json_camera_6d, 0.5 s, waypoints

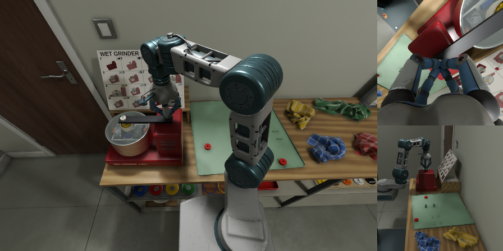R -92 -54 665, 0 61 79, -15 -78 61, 6, tips 0 -13 154, 12 0 153, 0 12 154, -13 0 154. Base. Camera 776, 0 -62 -79
{"arm": {"position": [-0.092, -0.054, 0.665], "rotation": [-0.989, 0.118, -0.091, -0.149, -0.780, 0.608], "gripper": 0.006, "thumb": [0.000, -0.013, 0.154], "index": [0.012, 0.000, 0.153], "middle": [0.000, 0.012, 0.154], "ring": [-0.013, 0.000, 0.154]}, "base": [0.000, 0.000, 0.000]}

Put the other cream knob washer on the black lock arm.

{"arm": {"position": [-0.092, -0.043, 0.679], "rotation": [-0.989, 0.116, -0.094, -0.149, -0.780, 0.608], "gripper": 0.000, "thumb": [0.000, 0.002, 0.145], "index": [-0.009, 0.000, 0.139], "middle": [0.000, -0.013, 0.137], "ring": [0.011, 0.000, 0.137]}, "base": [0.000, 0.000, 0.001]}
